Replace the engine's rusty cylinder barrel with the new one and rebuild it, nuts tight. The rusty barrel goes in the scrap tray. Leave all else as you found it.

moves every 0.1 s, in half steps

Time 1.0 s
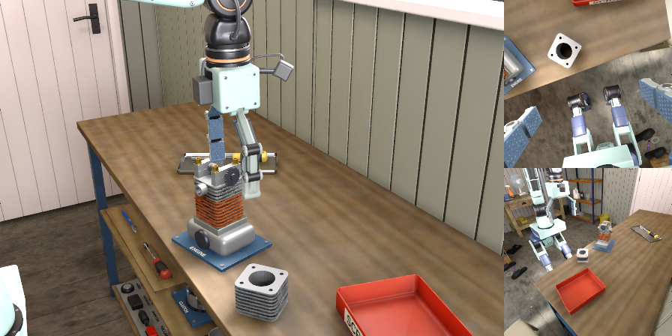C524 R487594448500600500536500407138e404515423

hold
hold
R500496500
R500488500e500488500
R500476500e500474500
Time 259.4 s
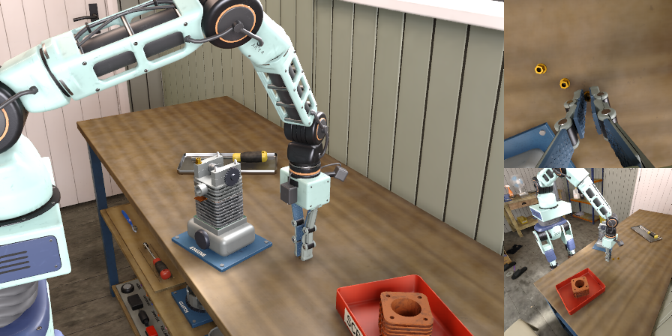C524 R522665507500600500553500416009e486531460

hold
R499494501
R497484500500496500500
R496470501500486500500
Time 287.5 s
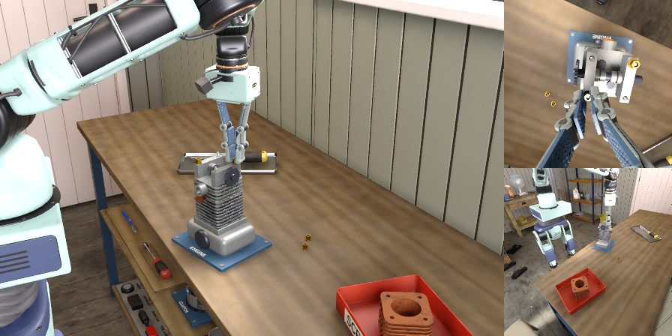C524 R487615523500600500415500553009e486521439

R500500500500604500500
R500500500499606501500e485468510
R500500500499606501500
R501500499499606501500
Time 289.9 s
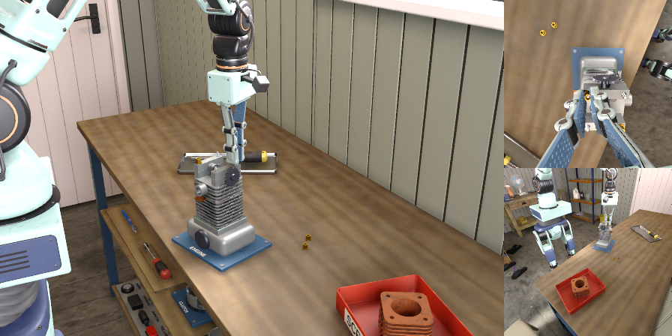C524 R487615523500600501438500422009e453489464

R500502500497606500500e481496523
R500502500499606501500
R500502500500606500500
R500504500500606500500
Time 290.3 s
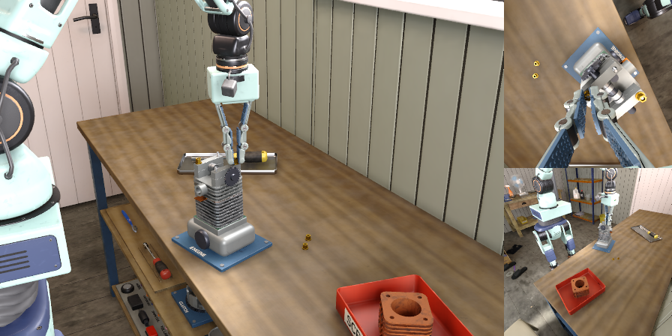C524 R487615523500600501401500490009e448488469

R500504500497606500500
R501504499497600500500
R501504499500562500500e479498522
R501502499500524500500
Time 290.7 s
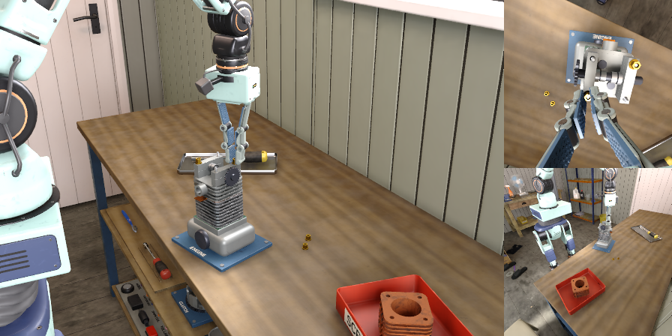C524 R487615523500600501410499545009e443487474

hold
hold
R501502499499500499510
R501502499499500499509
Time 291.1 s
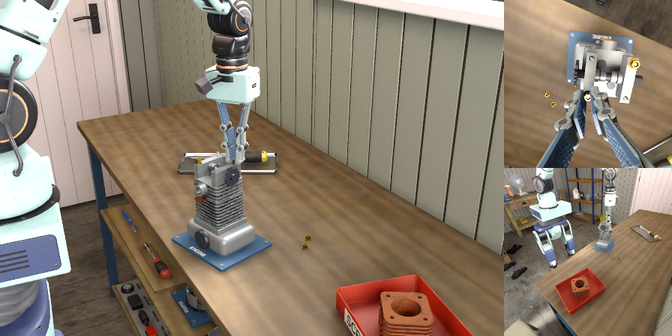C524 R487615523500600500411500545009e443487474

hold
R501502499500502500500
hold
hold
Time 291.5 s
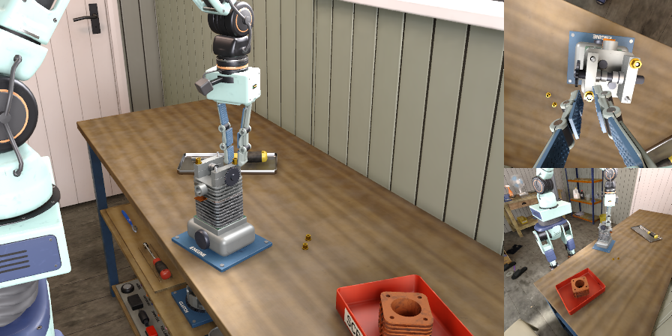C524 R487615523500600500411500546018e443487474

hold
R500490503500498500500
R503482500500494500500
R510474498500480500500e490494496
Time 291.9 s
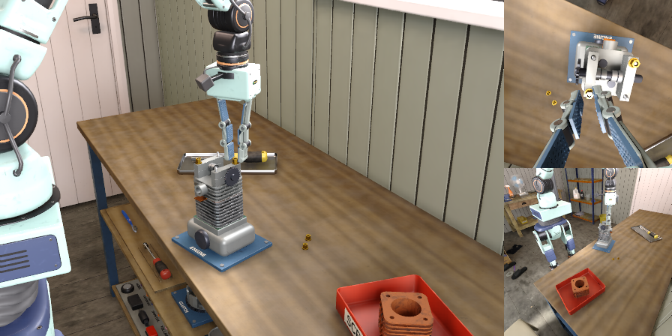C524 R488612523500600500410500543018e442486474

R520472497500464500500e496496493
R528478497500442500500
R540488494500426500500
R544496492500416500500
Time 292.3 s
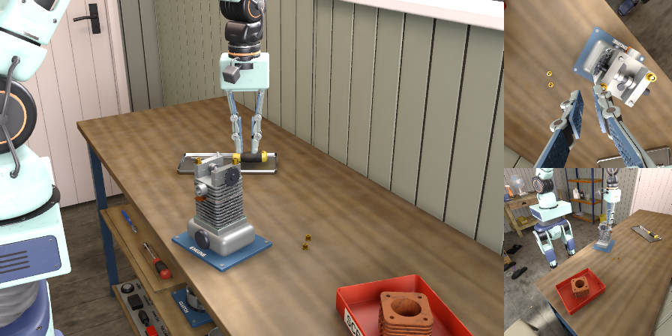C524 R495608522500600500400500497018e444486471

R545500491500412500500
R545512491500412500500
R545524494503412500500
R544548492503410500500
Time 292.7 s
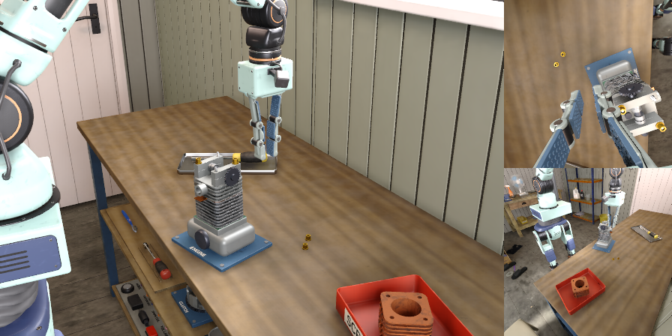C524 R504612520500600500423500436018e453491469

R544566492501410499500
R542582494500410500500e568558493
R542590494500412500500e571566490
R544594492501412499500e565570491
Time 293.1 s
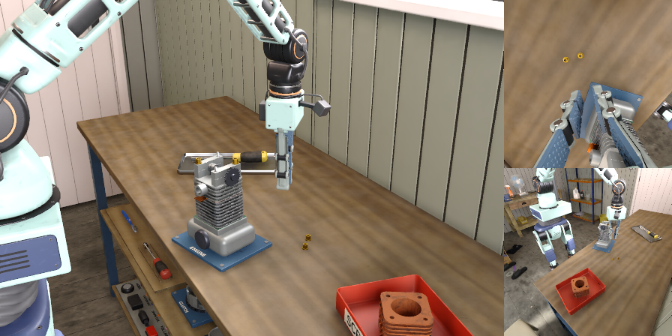C524 R514630518499600499479499402018e468503467

R541592492503412497500e559574491
R540592494501414499500
R538592495501420499500
R530582495501438499500
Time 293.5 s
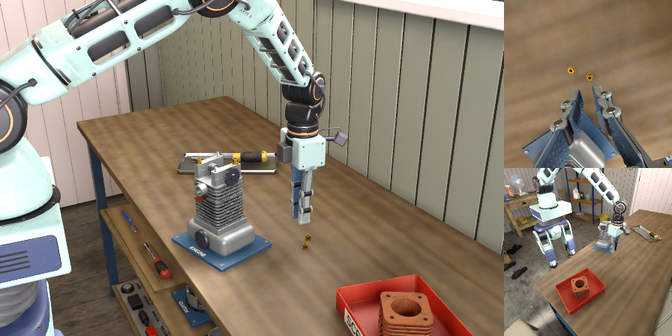C524 R522650517499600499540500408018e480521466

R518568495501456499500
R510546498501476499500
R504530499
R501514499501498499500
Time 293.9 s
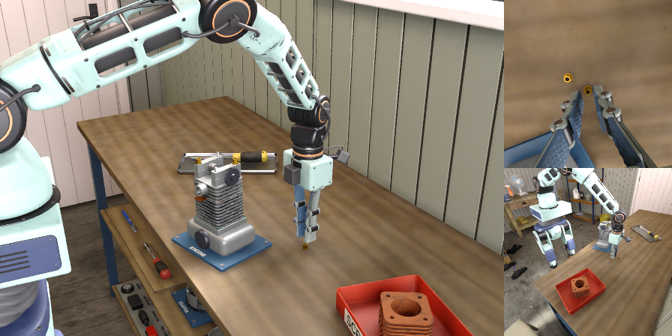C524 R524660517500600500554500416018e484530466

hold
R500498500
hold
hold
R500504500
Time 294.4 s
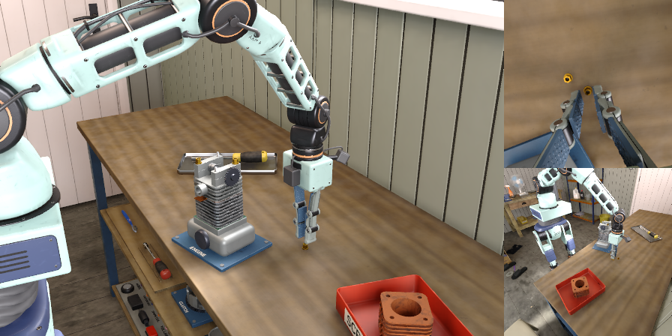C524 R524660517500600500554500416018e484530466

R500508500
R501514501
R501516501
R500518500
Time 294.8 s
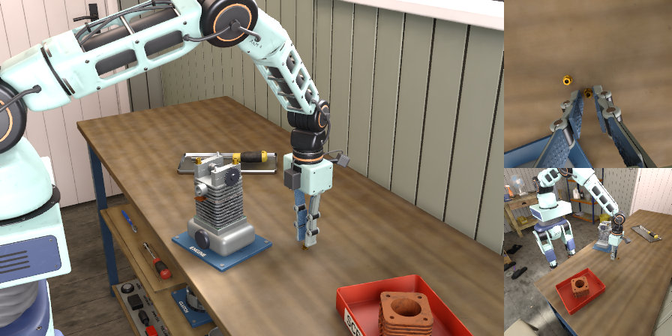C524 R524662517500600500554500416018e485532467

R499518499
R500512500
R500508500499500499482
hold
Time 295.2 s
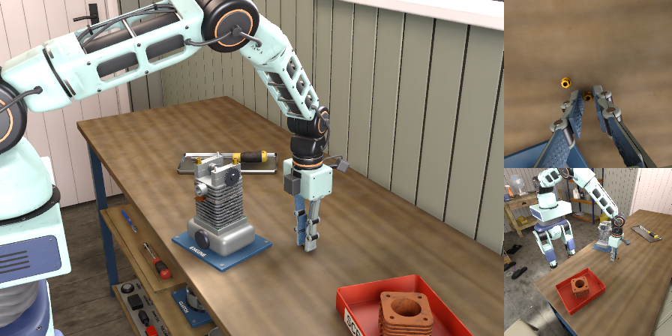C524 R525665517500600500554500416018e485534467

hold
hold
hold
hold
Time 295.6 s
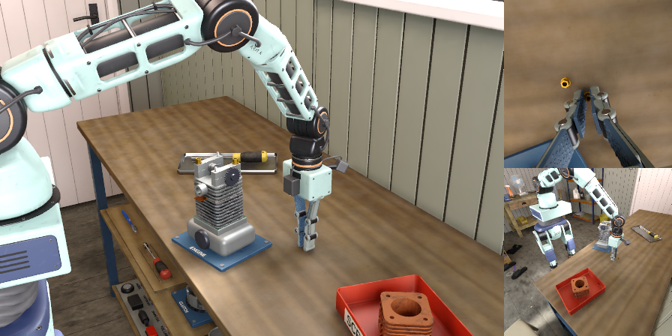C524 R524665517501600500554499416009e485534468

R500498500
R500490500
R497476500500494500500
R492458500500480500500
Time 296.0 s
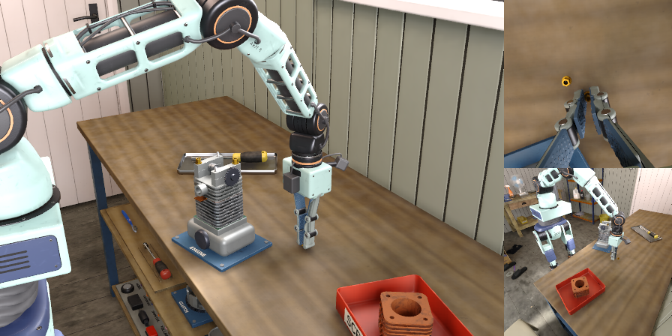C524 R524663517501600500555499417009e484532467

R486442500500464500500
R479428499499444501500e494454463
R472420498499426501500e492450456
R469420498501418501500
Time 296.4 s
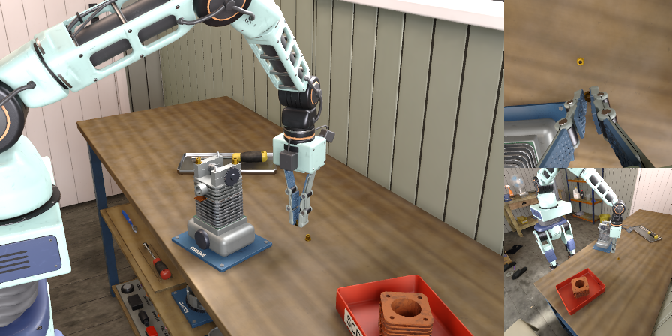C524 R520648516501600500584499445009e482522460

R467424499501416501500
R467422499499414501500
R467422499499414501500
R466422498500412500500
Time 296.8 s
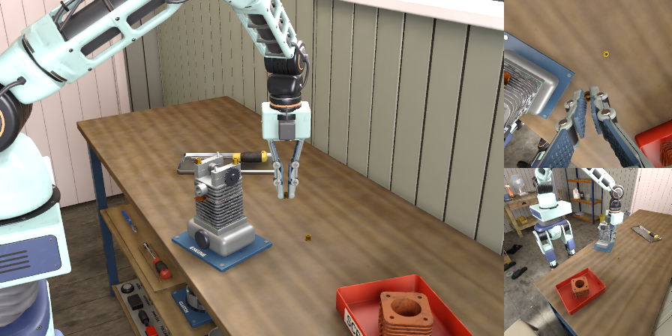C524 R512631516501600500600499507009e479511452

R466424498500412500500
R466426498499412501500e487474459
R466430498499412501500e491480461
R466444498500412500500e492486465
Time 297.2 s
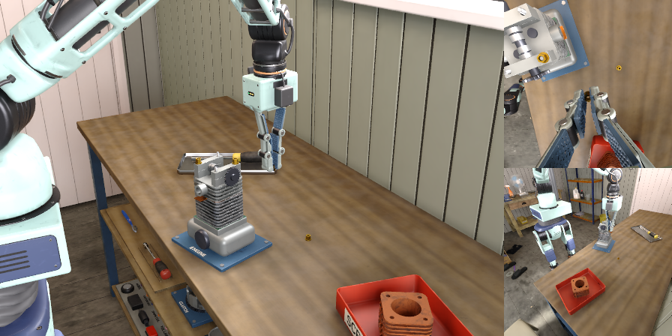C524 R505614516501600500574499567009e475504443

R465458499500412500500
R463476498500414503500
R463490498500412503500
R462498499500412500500
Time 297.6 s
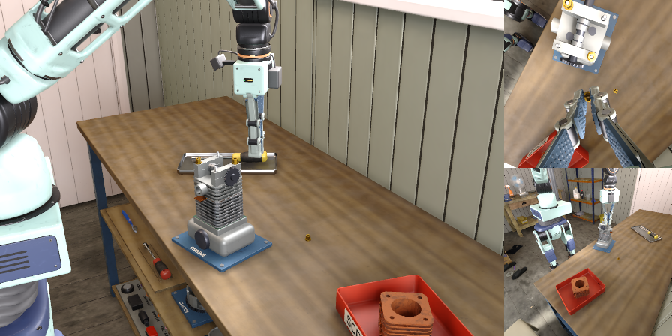C524 R497608515500600500518500598009e475503437

R462500499500412500500
R462500499500412500500e514518480
R463500498500414500500e515522479
R462502496501414501500
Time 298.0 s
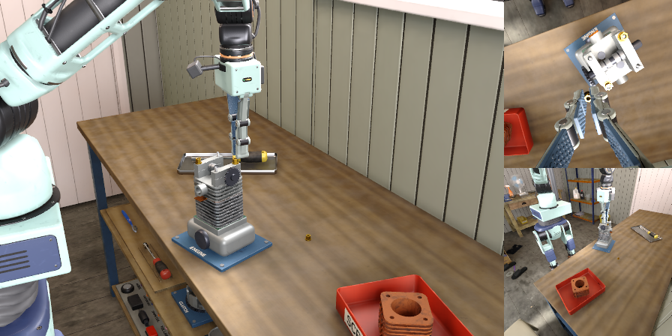C524 R489608515500600500454500589009e477507433

R460500498501412501500
R462502499500414500500
R465504499500418500500
R470508499500432500500
